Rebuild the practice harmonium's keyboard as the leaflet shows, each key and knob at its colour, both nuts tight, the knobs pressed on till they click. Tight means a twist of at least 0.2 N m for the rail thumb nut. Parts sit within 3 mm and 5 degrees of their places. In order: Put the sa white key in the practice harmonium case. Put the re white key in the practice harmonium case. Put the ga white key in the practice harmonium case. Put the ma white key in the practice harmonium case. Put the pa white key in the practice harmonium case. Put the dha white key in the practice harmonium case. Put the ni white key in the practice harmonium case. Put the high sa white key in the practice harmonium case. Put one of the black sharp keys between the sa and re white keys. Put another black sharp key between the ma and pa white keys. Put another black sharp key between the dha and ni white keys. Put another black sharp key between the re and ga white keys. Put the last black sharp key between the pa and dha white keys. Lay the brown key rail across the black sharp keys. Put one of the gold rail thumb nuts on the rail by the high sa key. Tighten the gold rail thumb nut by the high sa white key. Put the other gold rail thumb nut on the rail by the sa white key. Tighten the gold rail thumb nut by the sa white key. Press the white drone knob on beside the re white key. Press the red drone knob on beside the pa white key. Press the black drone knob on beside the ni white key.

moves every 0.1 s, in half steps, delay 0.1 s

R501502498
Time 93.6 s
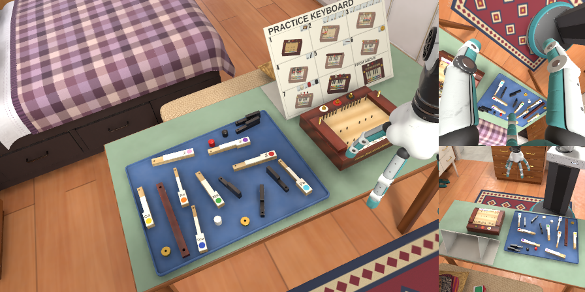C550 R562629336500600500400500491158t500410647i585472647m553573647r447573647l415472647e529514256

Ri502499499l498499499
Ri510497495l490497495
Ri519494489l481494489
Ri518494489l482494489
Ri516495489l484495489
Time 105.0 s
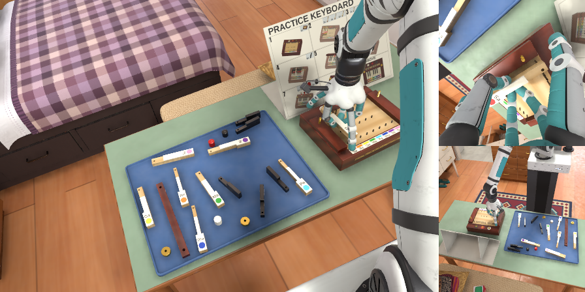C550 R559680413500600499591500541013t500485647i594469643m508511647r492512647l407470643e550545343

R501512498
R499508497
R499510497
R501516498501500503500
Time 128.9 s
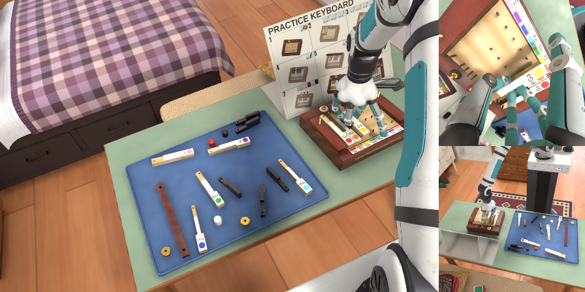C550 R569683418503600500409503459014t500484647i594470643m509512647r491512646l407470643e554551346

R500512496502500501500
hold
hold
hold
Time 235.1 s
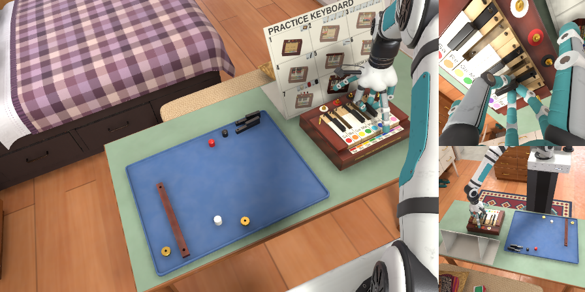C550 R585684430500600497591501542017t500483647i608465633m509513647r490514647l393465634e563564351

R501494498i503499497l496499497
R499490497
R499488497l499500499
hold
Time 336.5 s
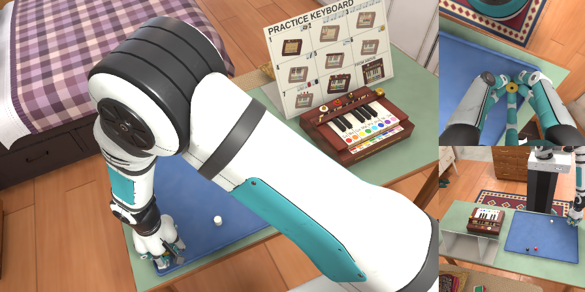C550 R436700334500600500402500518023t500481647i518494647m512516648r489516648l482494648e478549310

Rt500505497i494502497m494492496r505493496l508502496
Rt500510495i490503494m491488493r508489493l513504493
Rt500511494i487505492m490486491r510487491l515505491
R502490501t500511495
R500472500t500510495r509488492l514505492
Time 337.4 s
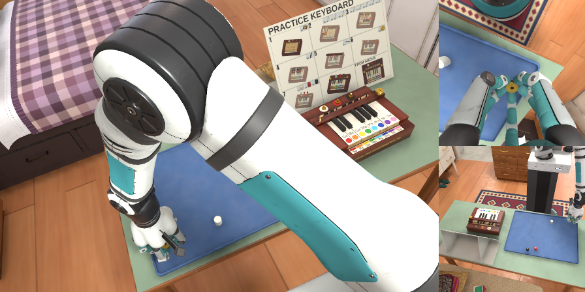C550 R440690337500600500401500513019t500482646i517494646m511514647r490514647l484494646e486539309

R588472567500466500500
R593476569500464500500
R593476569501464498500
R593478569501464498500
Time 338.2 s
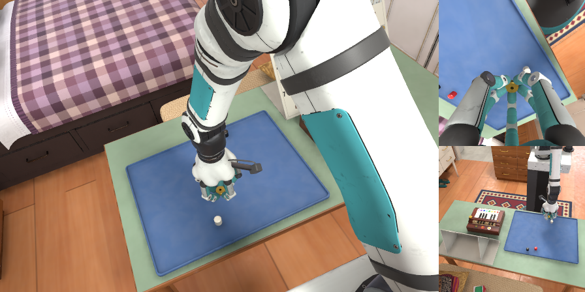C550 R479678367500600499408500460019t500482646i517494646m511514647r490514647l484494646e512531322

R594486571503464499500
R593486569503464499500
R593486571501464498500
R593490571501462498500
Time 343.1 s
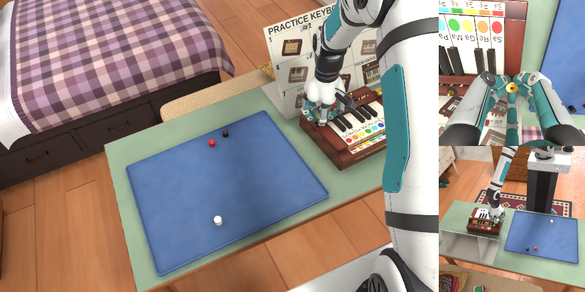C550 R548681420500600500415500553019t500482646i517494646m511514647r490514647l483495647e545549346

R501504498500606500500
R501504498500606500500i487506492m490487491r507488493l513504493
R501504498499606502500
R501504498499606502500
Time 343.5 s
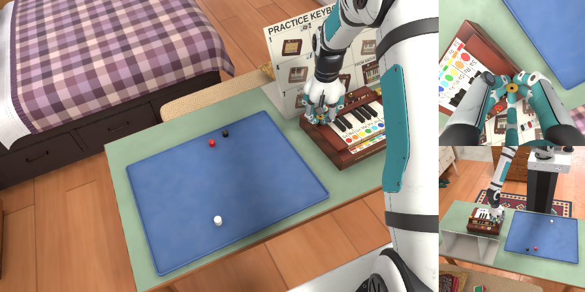C550 R548681420500600500490500599019t500482646i517494646m511514647r489514647l483494647e545549346

R501504498500606500500
R501504498500606500500
R501504498500606500500
R501504498500606500500
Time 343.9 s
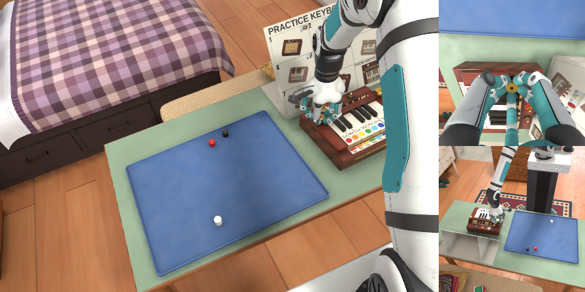C550 R548681420500600500564500577019t500482646i517494646m510514647r489514647l483494647e545549346

R501504498500606500500
R501504498500606500500
R501504498500604500500
R501504498500604500500
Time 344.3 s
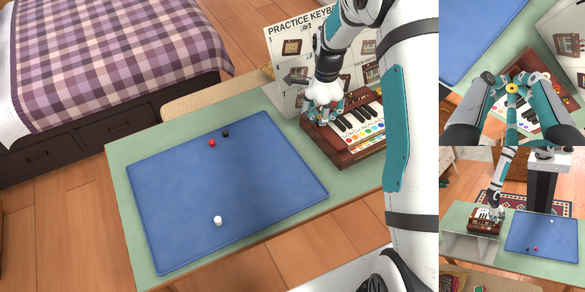C550 R548681420500600500600500507019t500482646i517494646m510514647r489514647l483494647e545549346

R501504498500606500500
R501504498500606500500
R501504498500606500500
R501504498500606500500
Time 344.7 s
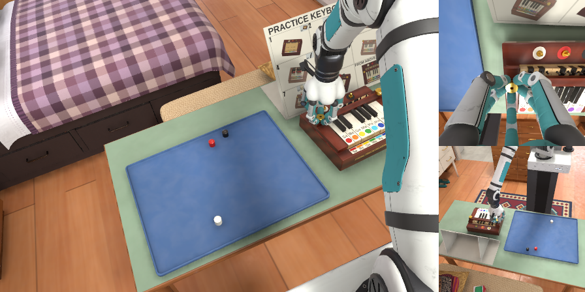C550 R548681420500600500575500434019t500482646i517494646m510514647r489514647l483494647e545549346

R501504498501606498500i488504493m491486492r509489493l513505493
R501504498501586498500
R501504498500544500500
R501504498
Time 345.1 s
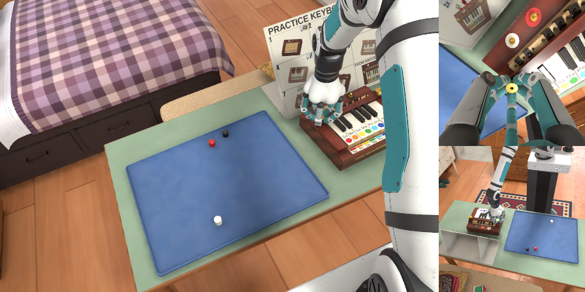C550 R548681420500600500520500402019t500482646i517494646m511514647r490514647l483495647e544549346

hold
hold
R501504498500498500500t500506497i493503496m495492495r504493496l508502496
R501502498500494500500t500501500i499500500m499499500r500499500l501500500
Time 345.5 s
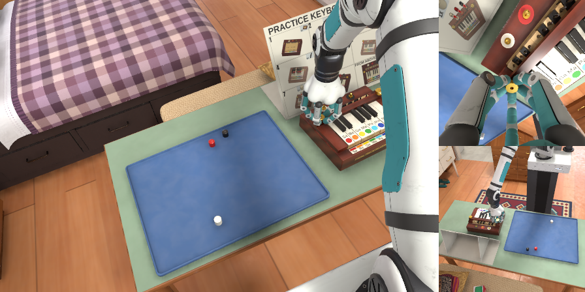C550 R548681420500600500516500401020t500482646i517494646m511514647r490514647l483495647e544549346

R501502498502486501500t500499500i501500500m500501500r500501500l499500500
R501504498502474501500r500501500
R501504498500444500500t500499499i501499499m501500499r500501499l499500499
R501502498500416500500t500499499m501500499
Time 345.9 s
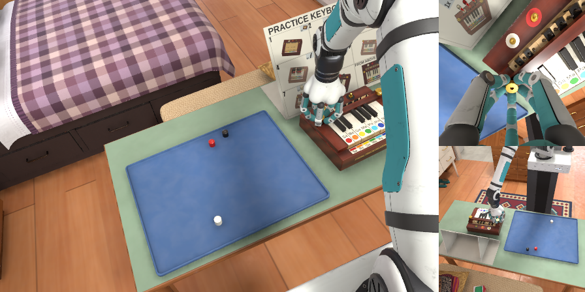C550 R548681420500600500539500408023t500481647i519494646m511516648r488516647l481494647e545549346

R501500498500402500500t500496500i503498500m503502500r498503500l496499500
R501500498500400500500i503499500m503503500r498503500
R501500498500400500500t500498500i502500500m502502500l498499500
R501502498500400500500m501502500l499500500
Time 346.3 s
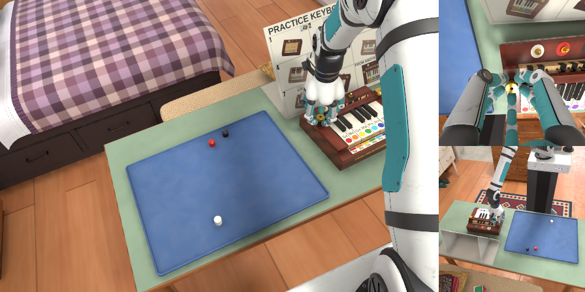C550 R548681420500600500592500460030t500477647i521493646m514518648r487519647l478493647e545549346

R501502498500398500500i500500501m500501499
R501500498500398500500
R501500498500400500500i500500501
R501500498500400500500r500499500
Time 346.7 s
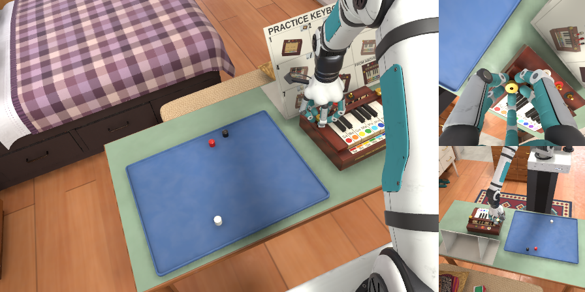C550 R548681420500600500593500536030t500478646i521493647m514519647r486519647l478493647e544549346

R501502498500400500500
R501502498500400500500m499500500
R501502498500400500500
R501500498500400500500t500499501
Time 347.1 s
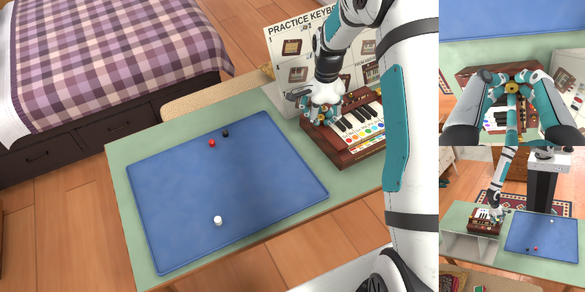C550 R548681420500600500542500591030t500478646i521493647m514519647r486518647l478493647e544549346

R501500498500398500500
R500500500500398500500
R500502500500400500500
R501502498500400500500
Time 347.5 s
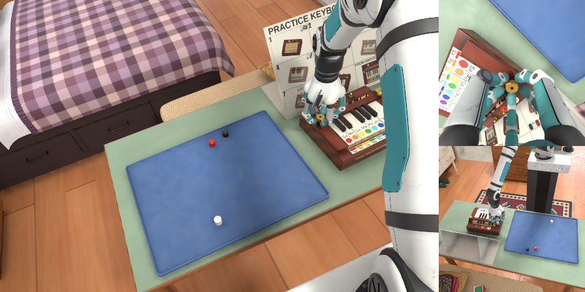C550 R548681420500600500466500594030t500477647i521493647m513519647r486518647l478493647e545549346

R501500498500400500500
R499500497500400500500
R499500497500400500500
R501502498500400500500
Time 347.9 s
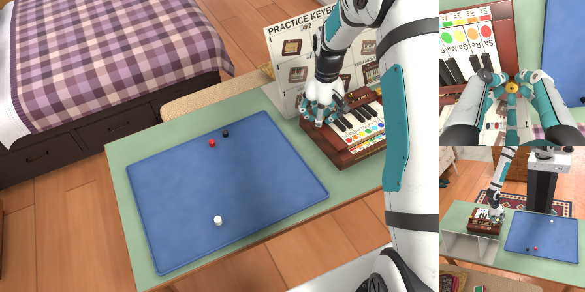C550 R547681420500600500410500544030t500477647i521493647m513519647r486518647l478493647e545549346

R501502498500398500500
R501500498500398500500
R501500498500400500500
R501500498500400500500
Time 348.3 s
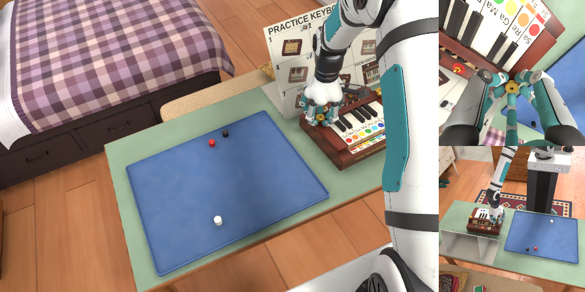C550 R548681420500600500405500468030t500477647i521493647m513519647r486518647l478493647e545549346

R501502498500400500500
R501502498502400501500
R501500498502400501500
R501500498500408500500
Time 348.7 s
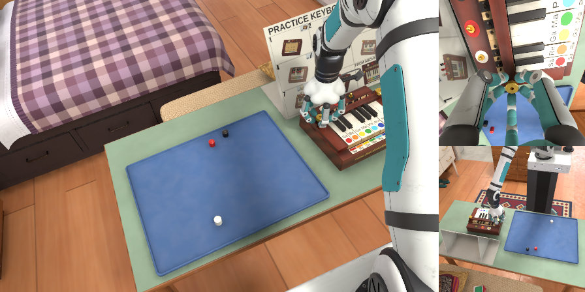C550 R548681420500600500454500411030t500477647i521493647m513519647r486518647l478493647e545549346

R501500498500446500500
R501502498500484500500
hold
hold
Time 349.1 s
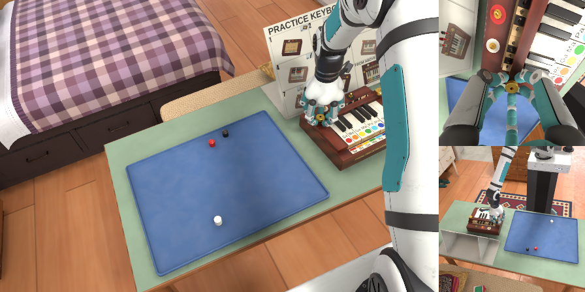C550 R548681420500600500477500403030t500477647i521493647m513519647r486518647l478493647e545549346

R501500498500504500500t500503500i498501500m499498500r502498500l502500500
R501500498500510500500t500506500i495502500m498496500r504496500l505501500
R500500500500518500500r504496500
R498500499500528500500t500506500i495502500m497496500r504495500l505502500
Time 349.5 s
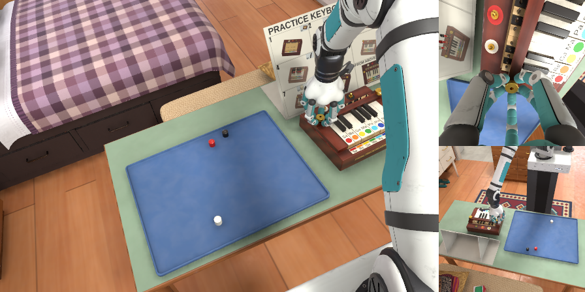C550 R548681420500600500469500405023t500481647i518494647m512516647r489516647l481494647e545549346

R499502497500556500500t500501499i499500500m497496500r500499499l505502500
R501502498502586501500t500504498i495502497m497497498r502495497l504501498
R501502498500598500500t500508496i490504494m494493495r505491494l509502495
R501502498500600500500t500511494i485506491m491489492r508487492l513504492
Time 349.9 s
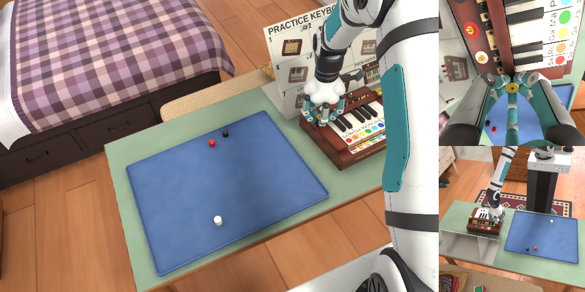C550 R548681420500600500422500437021t500482647i517494647m511515647r490515647l483495647e545549346

R501500498500600500500t500511494l514504492
R499500497500600500500
R499500497500600500500r508487492
R499500497500600500500
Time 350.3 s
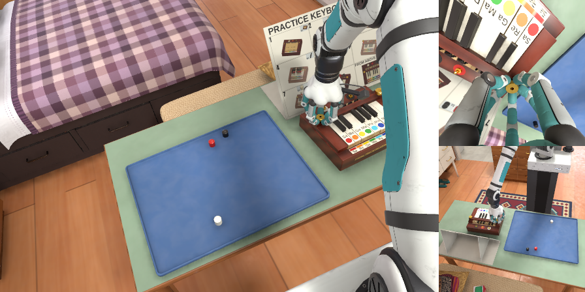C550 R548681420500600500400500508020t500483647i517494646m511515646r490515647l483495647e545549346

R501500498500602500500
R501500498500602500500
R498500499500600500500
R498500499500600500500
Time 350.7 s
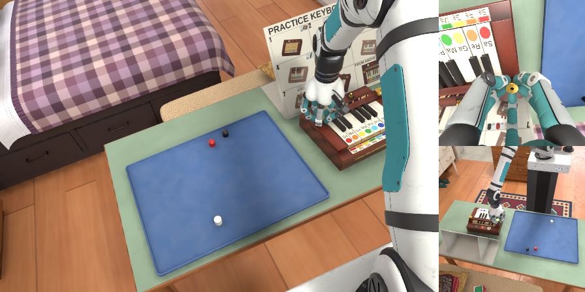C550 R548681420500600500435500576020t500483647i517494646m511515646r490515647l483495647e544549346

R500500500500600500500
R500500500500600500500
R500500500500600500500
R500500500502600501500
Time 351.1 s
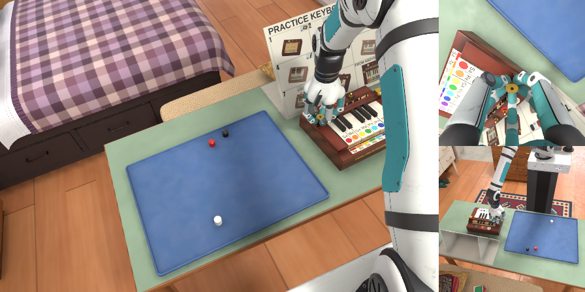C550 R548682420500600500506500600020t500483647i517494646m511515646r490515647l483495647e544550346

R500500500502600501500
R500500500500600500500
R500500500500600500500
R500500500502600501500i487506493m492490493r507488493l514503492
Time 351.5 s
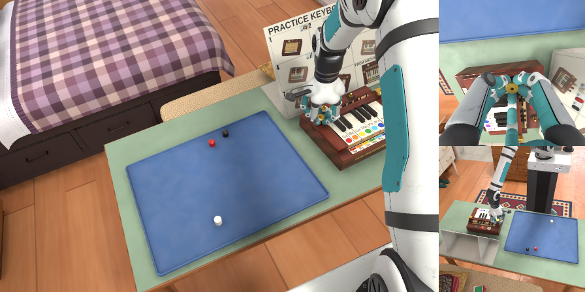C550 R548682420500600500574500568020t500483647i517494646m511515646r490515647l483495647e544550346

R501500498502600501500
R501500498500600500500
R500500500500602500500
R501500498500602500500
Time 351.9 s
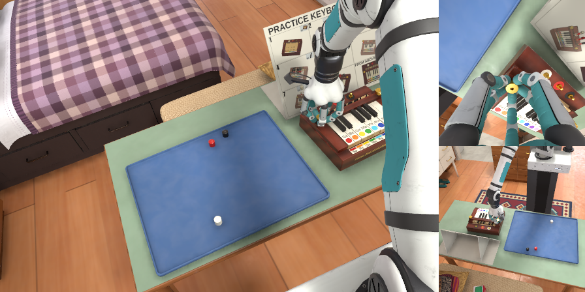C550 R547682420500600500600500507020t500483647i517494646m511515646r490515647l483494647e544549346

R501500498500600500500
R501500498500600500500
R501500498502600501500
R501500498500600500500
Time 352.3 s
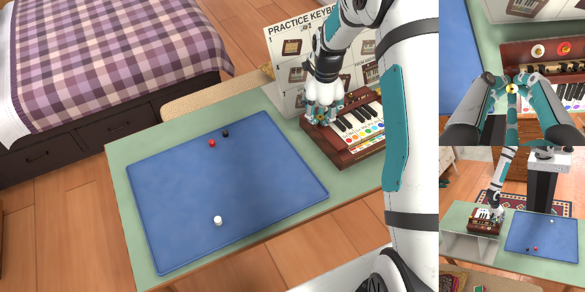C550 R547682420500600500570500428020t500483647i517494647m511515646r490515647l483494646e545549346

R501500498500600500500
R501500498501590498500
R501500498500554500500
hold
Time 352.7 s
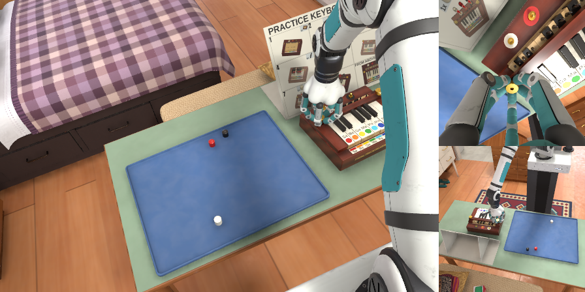C550 R548682420500600500516500401020t500483647i517494647m511515646r490515647l483494646e545549346

hold
Rl513504493
R501500498500496500500t500505498i494503497m496495497r503494497l506502497
R501500498500494500500t500499500i500500501m500500501r500500501l501500500
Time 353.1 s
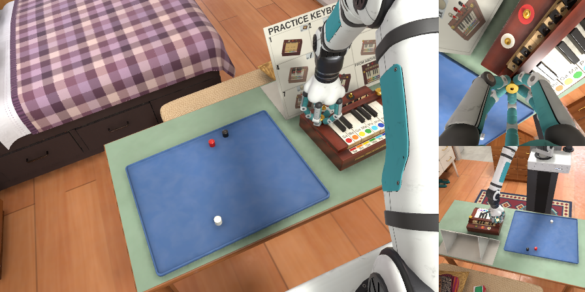C550 R548682420500600500516500401020t500483647i517495647m511515646r490515647l483494647e545550346

R501500498500486500500i501500500m501500500r500501500l499500500
R501502498500474500500m501500500r500501500
R501502498500444500500t500500499i501500499m501500499r500501499l499500499
R501502498500416500500t500499499i501499499m501501499r499501499l499500499
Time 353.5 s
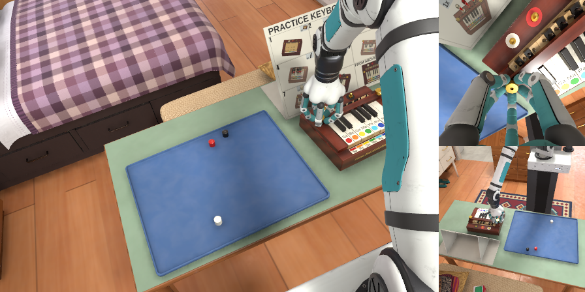C550 R548682420500600500539500408024t500481647i519495647m512516647r488517647l481493647e545550346

R501500498502402501500t500496499i504498499m502503499r498503499l497499499
R501500498502400501500t500496500i503498500l496499500
R501500498500400500500r499502500l497499500
R501502498500398500500m500500501
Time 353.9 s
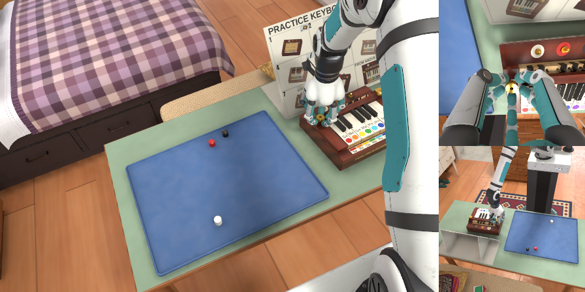C550 R548681420500600500592500460030t500477646i522493646m514519646r487519646l478493646e545549346

R501502498500398500500
R501500498500400500500
R499500497500400500500
R501500498500400500500r500499500
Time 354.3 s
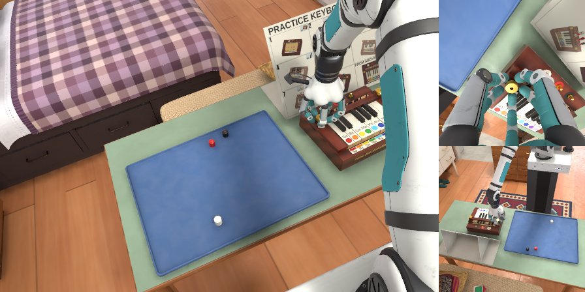C550 R548682420500600500593500536030t500477646i522493647m513518647r487519646l478492646e544549346

R501502498500400500500
R501502498500400500500
R501500498500400500500
R500500500500398500500
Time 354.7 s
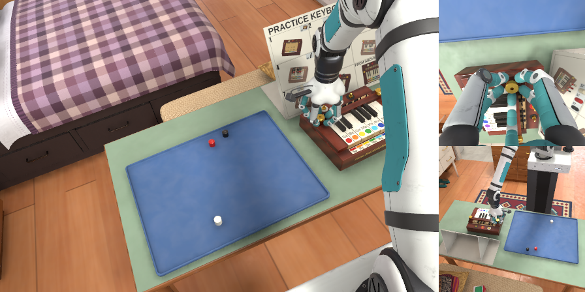C550 R548682420500600500542500591029t500477646i522493647m513518647r487518646l478492646e544549346

R501500498500398500500
R501502498500400500500
R501500498500400500500
R501500498500400500500
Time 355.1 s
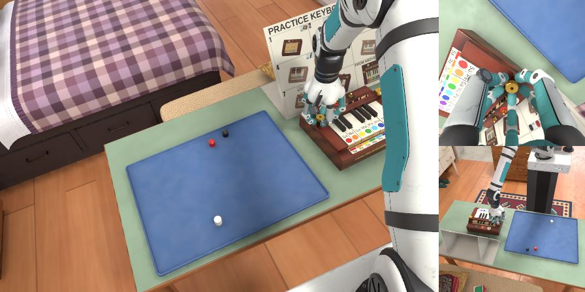C550 R548682420500600500466500594029t500477646i522493647m513518647r487518646l478492646e544549346

R501500498500400500500
R501502498500400500500
R501502498500400500500
R501502498500400500500
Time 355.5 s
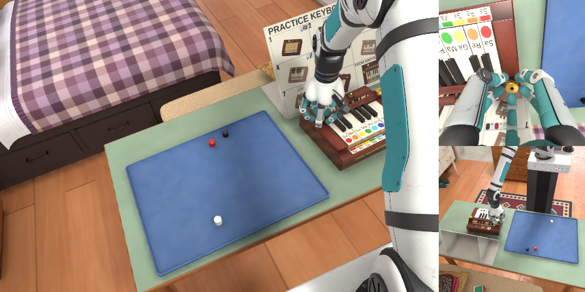C550 R548682420500600500410500544029t500477646i522493647m513518647r487518646l478492646e545549346

R501500498500398500500
R499500497500398500500
R498500499500400500500
R501500498500400500500
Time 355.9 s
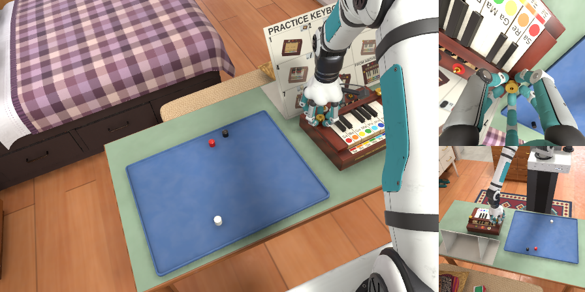C550 R547682420500600500405500468029t500477646i522493647m513518647r487518646l478492646e544549346

R501502498500400500500
R501502498502400501500
R501500498502400501500
R501500498500408500500
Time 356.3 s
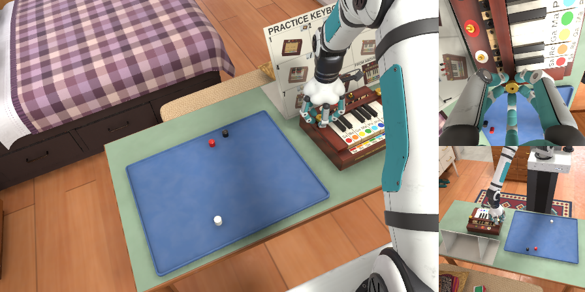C550 R548682420500600500454500411029t500477646i522493647m513518647r487518646l478492646e545549346

R501500498500446500500
R501502498500484500500
hold
hold
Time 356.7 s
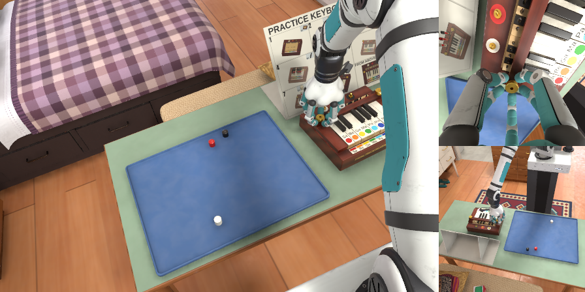C550 R548682420500600500477500403029t500477646i522493647m513518647r487518646l478492646e545549346

R501500498500504500500t500502500i498501500m498498500r501499500l501501500
R501500498500508500500t500505500i496502500m497495500r503496500l504502500
R500500500500516500500i495502500
R500500500500530500500t500505500i495502500m497495499r503496500l504501500
